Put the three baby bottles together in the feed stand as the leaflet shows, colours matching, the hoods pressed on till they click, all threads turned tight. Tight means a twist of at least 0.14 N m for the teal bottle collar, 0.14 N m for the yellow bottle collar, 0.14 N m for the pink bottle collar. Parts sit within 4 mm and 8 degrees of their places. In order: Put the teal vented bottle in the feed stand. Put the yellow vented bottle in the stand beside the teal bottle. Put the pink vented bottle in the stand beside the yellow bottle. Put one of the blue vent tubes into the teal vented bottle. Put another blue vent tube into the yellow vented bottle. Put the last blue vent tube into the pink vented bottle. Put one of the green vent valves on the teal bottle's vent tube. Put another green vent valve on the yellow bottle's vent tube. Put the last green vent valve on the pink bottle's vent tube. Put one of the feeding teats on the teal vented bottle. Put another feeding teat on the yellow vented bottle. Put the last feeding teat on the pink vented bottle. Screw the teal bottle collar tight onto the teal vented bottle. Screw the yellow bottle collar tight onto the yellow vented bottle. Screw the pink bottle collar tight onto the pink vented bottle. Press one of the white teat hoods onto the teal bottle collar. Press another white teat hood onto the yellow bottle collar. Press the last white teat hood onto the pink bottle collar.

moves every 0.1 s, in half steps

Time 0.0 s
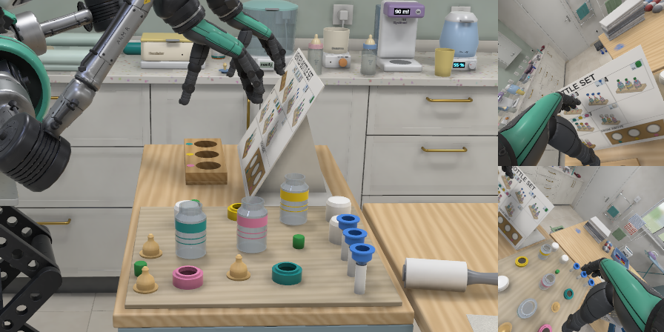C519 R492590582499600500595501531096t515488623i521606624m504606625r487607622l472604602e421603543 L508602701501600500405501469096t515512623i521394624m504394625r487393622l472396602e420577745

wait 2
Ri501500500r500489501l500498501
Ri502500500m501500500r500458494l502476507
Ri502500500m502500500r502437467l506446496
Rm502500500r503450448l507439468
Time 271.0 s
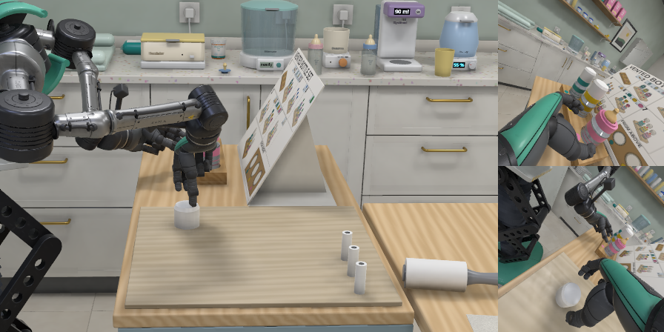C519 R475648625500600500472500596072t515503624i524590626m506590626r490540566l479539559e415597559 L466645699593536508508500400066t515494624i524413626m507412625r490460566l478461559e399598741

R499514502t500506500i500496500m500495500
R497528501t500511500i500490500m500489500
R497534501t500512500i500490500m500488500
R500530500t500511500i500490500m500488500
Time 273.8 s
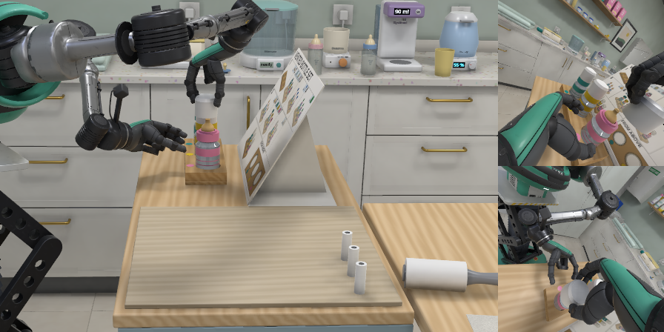C519 R481618695500600500420500560044t515516624i524575625m507575626r490542556l478541551e465569607 L466645699593536508508500400066t515494624i524413626m507412625r490460566l478461559e399598741

R505524561500484500500
R501532530
R502528508503498499500
R501518498
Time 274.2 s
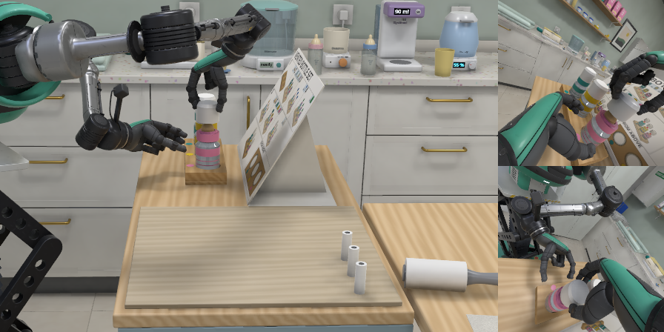C519 R482624701500600500417500556044t515516624i524575625m507575626r490542556l478541551e468571616 L466645699593536508508500400066t515494624i524413626m507412625r490460566l478461559e399598741

R499510497
hold
R500502500
R500502500
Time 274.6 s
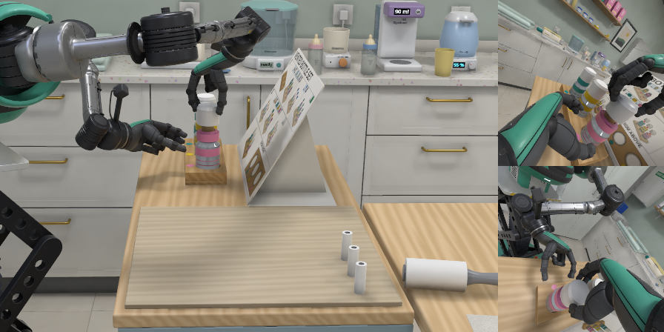C519 R482625701500600500417500556044t515516624i524575625m507575626r490542556l478541551e468571616 L466645699593536508508500400066t515494624i524413626m507412625r490460566l478461559e399598741

hold
hold
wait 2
R499510502501500498500
R499520502
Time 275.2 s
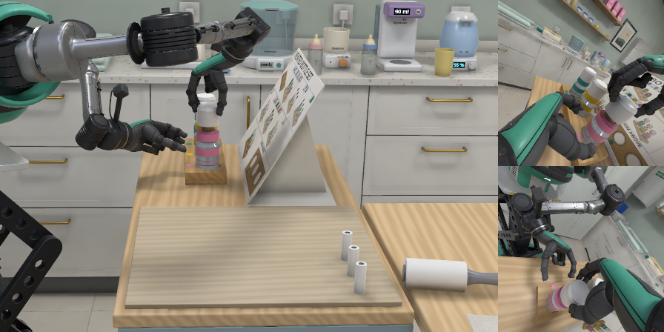C519 R482626701500600501417500556044t515516624i524575625m507575626r490542556l478541551e468572616 L466645699593536508508500400066t515494624i524413626m507412625r490460566l478461559e399598741

R498520499
R498514499
Re496494502
hold
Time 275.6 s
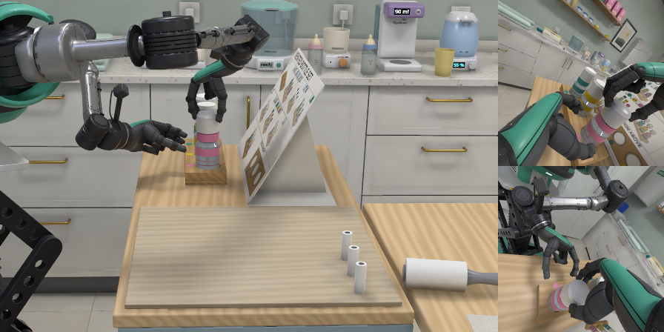C519 R482629701500600501417500556044t515516624i524575625m507575626r490542556l478541551e468573616 L466645699593536508508500400066t515494624i524413626m507412625r490460566l478461559e399598741

hold
hold
Rt502512498i499495499r499501499
hold
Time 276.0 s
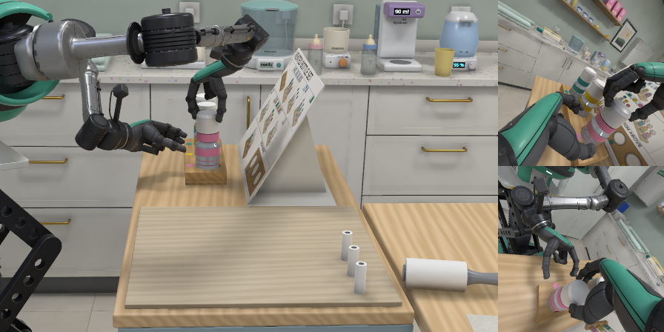C519 R482629701500600501417500556044t515516624i524575625m507575626r490542556l478541551e468572616 L466645699593536508508500400066t515494624i524413626m507412625r490460566l478461559e399598740

R500502500t502523495i498490498m500488496r500500501l500500501
R500506500t503538488i498482496m499481493
R500510500t504545483i498478494m499477491
R500516500t504545483i498478494r500501499l500500499
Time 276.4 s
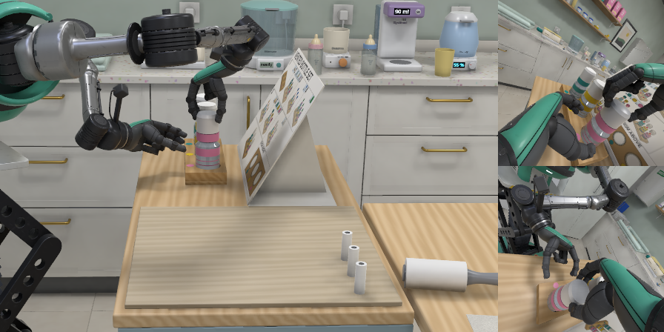C519 R482630701501600501417500556042t516517624i524574625m506575625r490542557l478541552e468572616 L466644699593536508508500400066t515494624i524413626m507412625r490460566l478461559e399598740

R500520500t504545483i497477494m499476491
R500524500
R501528498
hold
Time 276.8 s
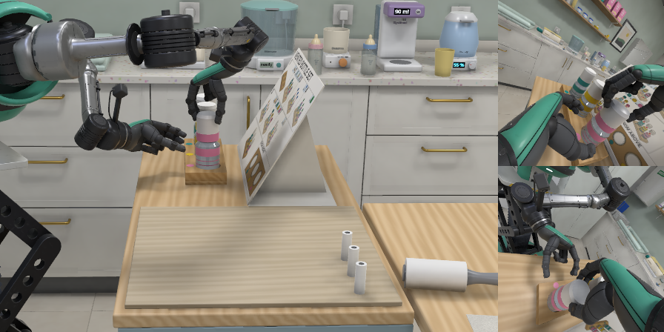C519 R481630701501600502417500556042t516517624i523574625m505574625r490543556l478541551e468573616 L466644698593535508508500400066t515494624i524413626m507412625r490460566l478461559e399598740

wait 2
R503522499
R503516499
R501510498
R501502498
R500498500498500499500
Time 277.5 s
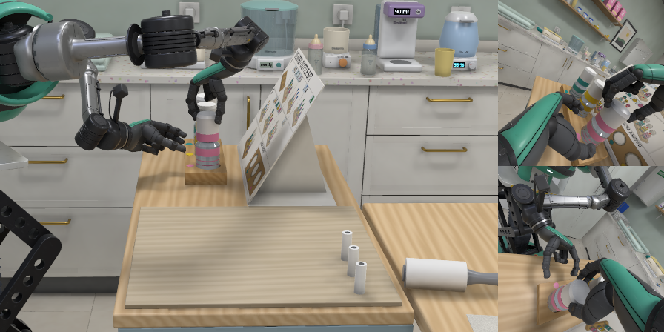C519 R481630701500600501417500556042t516517624i523574625m505574625r490543556l478541551e468573616 L466645699593536508508500400066t515494624i524413626m507412625r490460566l478461559e399598740

R502494501
R500492500
R500490500
hold
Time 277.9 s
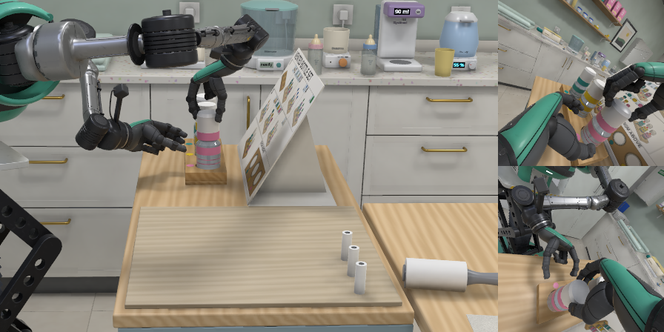C519 R482629701501600501417500556042t516517624i523574625m505574625r490543556l478541551e468572616 L466644699593536508508500400066t515494624i524413626m507412625r490460566l478461559e399598741

hold
hold
hold
R500504500t501525495i499488498m500488497
R500508500t499500500i500499500m500499500
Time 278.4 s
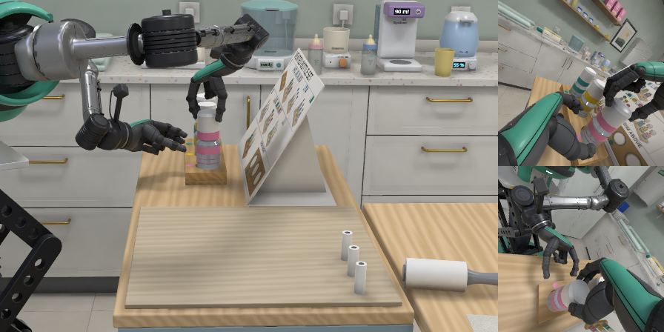C519 R482629701501600501417500556043t516517624i523574625m505574625r490543556l478541551e468572616 L466644699593536508508500400066t515494624i524413626m507412625r490460566l478461559e399598741

Rt500499500i500501500m500501500
R498502499t500499500i500502500m500502500
Rt501500500i500502500m500502500
Rt500499500i500503500m500502500
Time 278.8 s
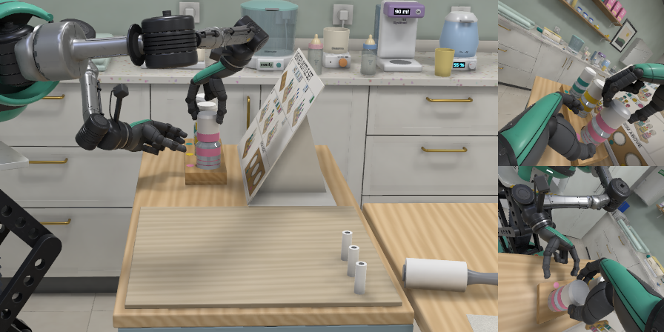C519 R482630701501600501417500556048t516514625i523576625m505577625r490543556l478541551e468573615 L466644699593536508508500400066t515494624i524413626m507412625r490460566l478461559e399598740

R500500500t500493499i500508500m500508500r500498503l501499503
Rt499495500m501507500r500497504l500499503
R500498500t499499500i501502500m501502500r500498506l501498506
R500478500t500497500i501504500m501505500 L491488499
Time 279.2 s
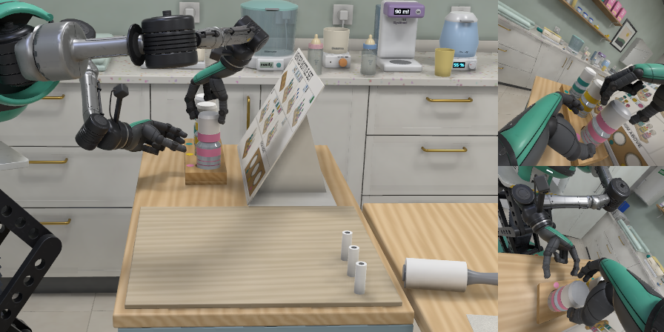C519 R482630701501600501417500556058t515510624i523583625m506583625r490540561l478540556e468573616 L466644699593536508508500400066t515494624i524413626m507412625r490460566l478461559e399598740

R497452501t500492500i500510500m500510500l500500503 L481478499e498496513
R484428499t500490500i500511500m500511500r500500502l500500502e493470493 L474468499
R465418495r500500502e490466486 L472466498e504470508
R443420495r500500502e489470478 L472462495e511434495
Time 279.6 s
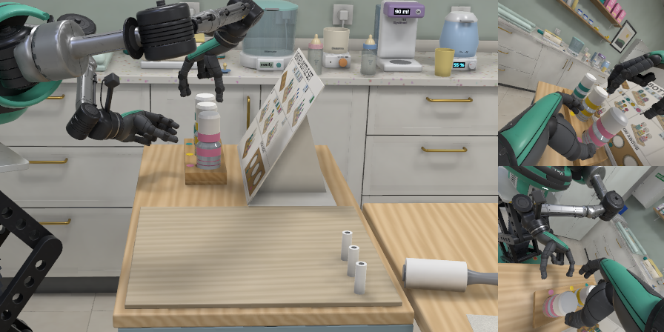C519 R477615700501600501417501556079t515500624i524594625m506594625r490540564l478539558e467568614 L461638698593536508508500400066t515494624i524413626m507412625r490460566l478461559e399595743

R428436492r500500502l501500501e489478473 L472462495e512420482
R432456493e490484476 L475470498e507432486
R448472494 L479474498e503448488
R472486498 L488484499e502470489
